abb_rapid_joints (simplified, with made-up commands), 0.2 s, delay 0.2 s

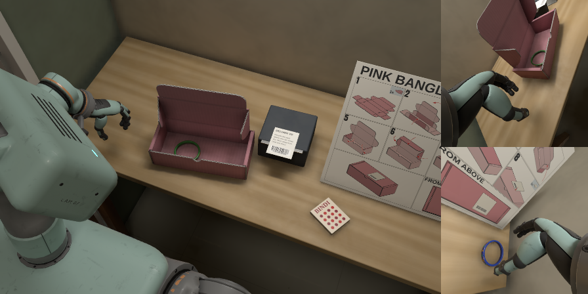R joints 8 67 20 82 68 -83 40, 445 -671 872, -9 -14 -99, 86 -51 -1, 75, tips 13 -5 104, 17 83 105, 3 83 106. L joints 28 38 -10 135 88 -127 67, 416 190 883, -8 3 -100, -90 43 8, 40, tips 13 -13 104, 18 -66 105, 4 -66 105. Torso joints 201. Base. Camera -44 -327 1743, 49 26 -83, 40 -92 -5
T_ROB_R: MoveAbsJ [8.2,67.1,19.7,82.5,68.4,-83.0,40.0], v10, fine, tool0;
T_ROB_R: g_MoveTo 74.7;
T_ROB_R: Set_thumb [13.0,-4.5,104.4];
T_ROB_R: Set_index [17.3,82.6,105.1];
T_ROB_R: Set_middle [2.9,83.0,105.6];
T_ROB_L: MoveAbsJ [28.1,37.8,-10.3,135.3,87.6,-127.2,67.0], v10, fine, tool0;
T_ROB_L: g_MoveTo 40.1;
T_ROB_L: Set_thumb [12.6,-12.9,104.3];
T_ROB_L: Set_index [18.1,-65.6,105.2];
T_ROB_L: Set_middle [3.6,-65.6,105.2];
Set_torso [201.1];
Set_base [0.0,0.0,0.0];

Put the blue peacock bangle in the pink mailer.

T_ROB_R: MoveAbsJ [10.1,64.1,16.8,75.9,62.0,-76.5,37.9], v150, fine, tool0;
T_ROB_R: g_MoveTo 75.1;
T_ROB_R: Set_thumb [13.1,-4.4,104.4];
T_ROB_R: Set_index [17.3,82.9,105.1];
T_ROB_R: Set_middle [3.0,83.0,105.6];
T_ROB_L: MoveAbsJ [28.0,37.8,-10.2,135.3,87.6,-127.2,67.0], v10, fine, tool0;
T_ROB_L: g_MoveTo 39.9;
T_ROB_L: Set_thumb [12.5,-12.5,104.2];
T_ROB_L: Set_index [18.1,-65.5,105.2];
Set_base [0.2,-0.1,0.0];
